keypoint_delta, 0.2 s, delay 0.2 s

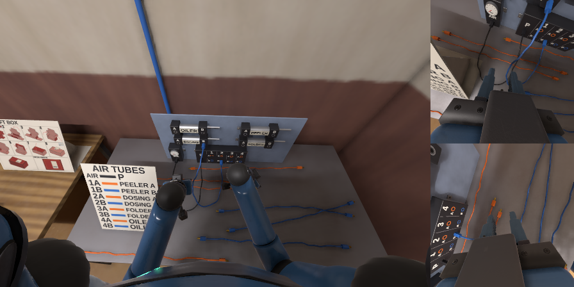R 170 679 328, 42 86 29, 44 9 -89, 31. L -137 639 303, -6 82 57, 100 0 10, 31. Base. Camera 1638, 0 78 63, 100 0 0

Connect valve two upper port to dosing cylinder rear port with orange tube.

R486539547519505474494504465 L500500500500500500500500500
